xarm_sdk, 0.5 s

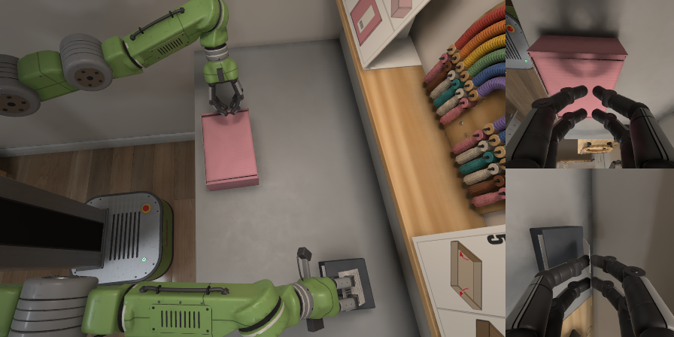R 885 -271 186, 75 -1 -66, 66 -1 75, 0, tips 18 -5 145, 18 7 145, -18 7 147, -18 -4 145. L 663 246 146, 6 -45 -89, 100 6 4, 6, tips 19 11 146, 18 -11 147, -18 -11 146, -18 11 146. Base. Camera 706 -198 799, 1 35 -94, 99 -10 -2
right.set_servo_cartesian([885.5, -271.3, 185.7, 131.5, -0.1, 89.3])
right.set_gripper_position(0)
right.move_thumb(18.1, -4.9, 144.9)
right.move_index(18.4, 6.8, 145.3)
right.move_middle(-18.4, 7.1, 146.6)
right.move_ring(-18.4, -4.0, 145.3)
left.set_servo_cartesian([663.2, 246.4, 146.0, 177.7, 27.1, 92.2])
left.set_gripper_position(38)
left.move_thumb(18.6, 10.9, 146.3)
left.move_index(18.4, -10.8, 146.8)
left.move_middle(-18.4, -11.0, 146.1)
left.move_ring(-18.4, 11.0, 146.1)
base.move(0.0, 0.0, 0.0)

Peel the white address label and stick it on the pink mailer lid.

right.set_servo_cartesian([831.4, -197.4, 185.2, 131.5, -0.1, 89.8])
right.move_thumb(18.1, 1.2, 141.9)
right.move_index(18.4, -5.2, 139.3)
right.move_middle(-18.4, -10.7, 137.9)
right.move_ring(-18.4, 11.8, 137.3)
left.set_servo_cartesian([674.1, 285.6, 146.6, 178.0, 27.1, 90.5])
left.move_thumb(18.6, 11.1, 146.4)
left.move_index(18.4, -10.7, 146.2)
left.move_middle(-18.4, -10.7, 146.1)
left.move_ring(-18.4, 11.3, 146.2)
base.move(0.0, -0.1, 0.0)
